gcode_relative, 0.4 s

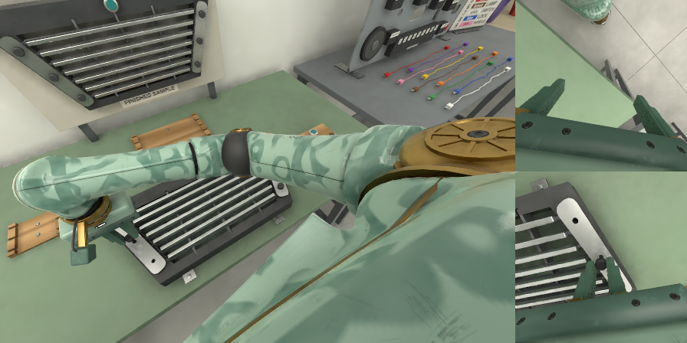R 436 43 82, 0 0 -100, 18 98 0, 18. L 313 328 132, 1 0 -100, -33 94 0, 110. Base. Head -44 53. Camera 110 -51 545, 44 -42 -80, -69 -72 0

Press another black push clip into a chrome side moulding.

T1 G91 G1 X0.3 Y-0.1 Z-10.2 A0.0 B0.0 C0.0 S0.0
T2 G91 G1 X0.0 Y0.0 Z0.0 A0.0 B0.0 C0.0 S110.0
